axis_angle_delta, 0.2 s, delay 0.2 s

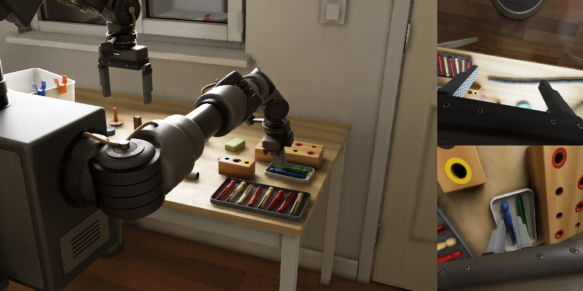R 781 -262 46, 29 -4 -96, 96 4 29, 18. L 457 27 312, 0 0 -100, 0 100 0, 110. Camera -483 -691 699, 82 41 -41, 44 -90 -1

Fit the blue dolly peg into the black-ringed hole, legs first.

right position: 0.3 0.0 -2.1
left position: 0.0 0.0 0.0
